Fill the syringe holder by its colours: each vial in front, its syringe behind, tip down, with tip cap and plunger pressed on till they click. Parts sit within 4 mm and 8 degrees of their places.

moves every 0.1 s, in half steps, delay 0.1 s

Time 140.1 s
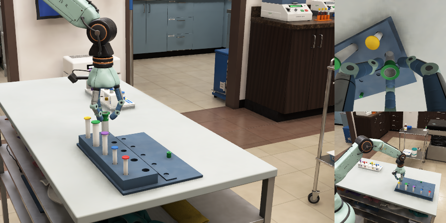C517 R455604586500600498543502590025t500480646i519511647m482511646e381496598

Rt500503500i496498500m503498500
Rt500504499i494497498m506497498
Rt500509496i488493494m511494494
Rt500514493i483490489m517490489
Rt500513493m516491490
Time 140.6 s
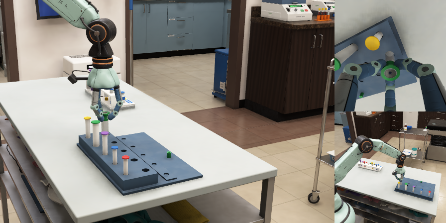C517 R455604586501600498543502590017t500484646i514508645m486508645e381496598

Rt500512494i485491491
hold
hold
R500478500
R501456502
R505436506
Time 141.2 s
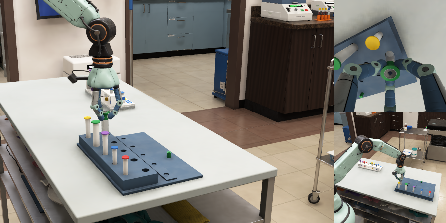C517 R455602586501600498543502590016t500484645i514508645m486508645e381495598

R513428518
R530444540
R547470560501502502500
R556492573504504502500
R558504576
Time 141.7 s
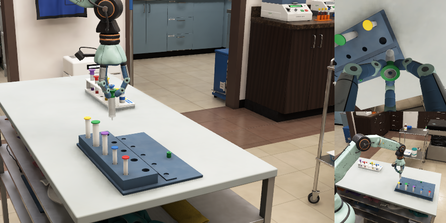C517 R461587594500600498544502590016t500484645i514508645m486508645e380494602

R553510573503502500500
R547514564503504500500
R534520547
R519522526
R507514510
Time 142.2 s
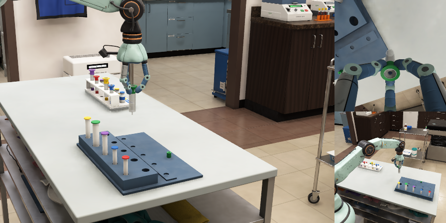C517 R474590612499600500547501588016t500484645i514508645m486508645e390511609

R503504500
hold
hold
R500500500
hold
B500497500
